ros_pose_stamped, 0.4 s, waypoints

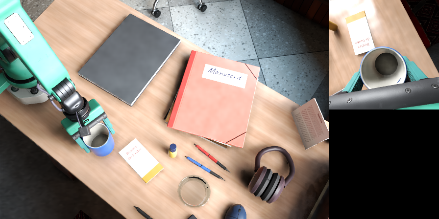R 335 -36 775, 39 -4 -92, -25 -97 -6, 79. Camera 696 -205 1724, -25 35 -90, 80 60 1
pose: {position: {x: 0.3348, y: -0.0362, z: 0.7752}, orientation: {x: -0.972, y: 0.127, z: -0.199, w: 0.004}}
gripper: {position: 0.0792}

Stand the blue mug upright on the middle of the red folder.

pose: {position: {x: 0.3526, y: -0.0050, z: 0.8101}, orientation: {x: -0.977, y: 0.081, z: -0.197, w: 0.013}}
gripper: {position: 0.0692}
